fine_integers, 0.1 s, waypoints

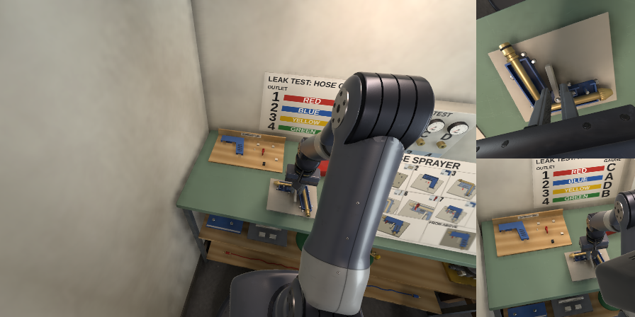R 457 -62 868, 0 -1 -100, 20 98 -1, 16. Base. Camera 20 155 1527, 67 1 -74, 2 -100 0
45654,-6177,86809,3159,31219,-118,1627,0,0,0

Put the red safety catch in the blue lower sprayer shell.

46109,-5950,89864,3163,31319,25,1627,4,22,-1
